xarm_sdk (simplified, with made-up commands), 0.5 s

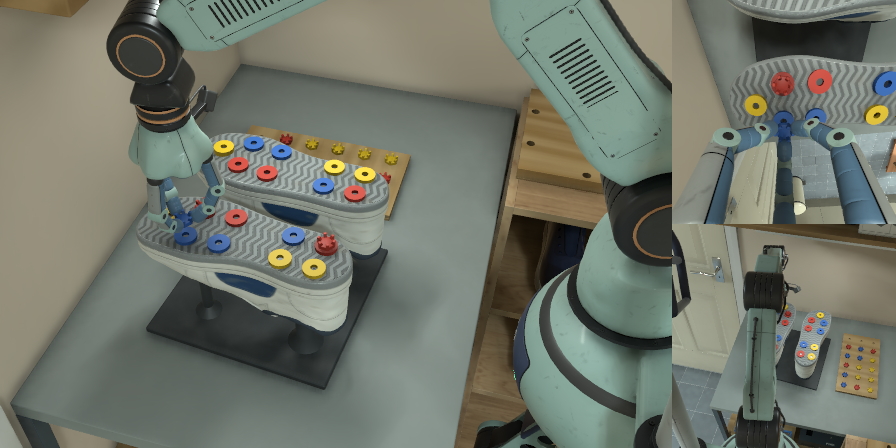R 533 102 233, 0 -1 -100, -82 57 -1, 18, tips 0 -17 147, 15 9 146, -14 9 147. Base. Camera 144 714 895, 21 -69 -70, -95 -30 1
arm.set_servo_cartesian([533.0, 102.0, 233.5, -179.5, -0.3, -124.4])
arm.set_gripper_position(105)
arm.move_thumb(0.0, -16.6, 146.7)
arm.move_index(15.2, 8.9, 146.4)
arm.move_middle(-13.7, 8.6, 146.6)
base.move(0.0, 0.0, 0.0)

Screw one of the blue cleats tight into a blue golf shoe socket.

arm.set_servo_cartesian([534.1, 102.4, 211.3, -179.6, -0.3, -129.5])
arm.set_gripper_position(11)
arm.move_thumb(0.0, -10.6, 143.7)
arm.move_index(8.1, 4.9, 143.3)
arm.move_middle(-6.7, 2.6, 142.6)
base.move(0.2, 0.0, 0.0)
